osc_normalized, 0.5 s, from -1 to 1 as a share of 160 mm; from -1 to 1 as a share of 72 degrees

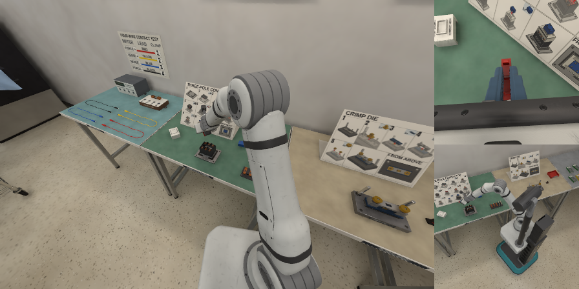R 641 339 132, 60 31 -74, 50 -87 4, 9. Base. Head 9 46. Camera 3 162 687, 69 10 -72, 15 -99 0

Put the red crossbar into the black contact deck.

[-0.113, -0.057, 0.045, -0.005, -0.003, 0.151, 1.00, 0.000, 0.000, 0.000, 0.000, 0.000]
